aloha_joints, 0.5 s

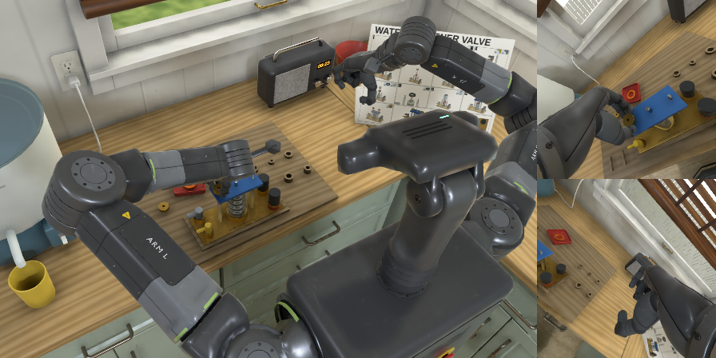R joints 99 67 -73 112 -98 80 -147, 458 -291 304, 0 1 -100, 98 21 0, 31, tips 16 15 107, 16 78 108, 6 44 74, -10 40 66, -21 39 60. L joints 114 23 -119 113 -116 66 -80, 466 56 153, 0 1 -100, -100 -3 0, 19, tips 16 -29 124, 23 -64 125, 6 -63 125, -10 -43 56, -22 -42 51. Torso joints 357. Base. Camera -178 337 994, 55 -36 -75, -50 -87 5
[1.993, 0.406, -2.078, 1.969, -2.030, 1.154, -1.400, 0.20, 0.016, -0.029, 0.124, 0.023, -0.064, 0.125, 0.006, -0.063, 0.125, -0.010, -0.043, 0.056, -0.022, -0.042, 0.051, 1.723, 1.178, -1.276, 1.947, -1.705, 1.401, -2.567, 0.32, 0.016, 0.015, 0.107, 0.016, 0.078, 0.108, 0.006, 0.044, 0.074, -0.010, 0.040, 0.066, -0.021, 0.039, 0.060, 0.357, 0.000, 0.000, 0.000]

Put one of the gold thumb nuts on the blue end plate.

[2.027, 0.570, -2.173, 1.900, -1.703, 0.573, -2.505, 0.22, 0.016, -0.028, 0.124, 0.023, -0.065, 0.125, 0.006, -0.064, 0.125, -0.010, -0.043, 0.056, -0.021, -0.042, 0.051, 1.723, 1.178, -1.276, 1.946, -1.705, 1.401, -2.568, 0.32, 0.016, 0.016, 0.107, 0.016, 0.078, 0.108, 0.006, 0.044, 0.074, -0.010, 0.040, 0.065, -0.021, 0.039, 0.060, 0.357, 0.000, 0.000, 0.000]
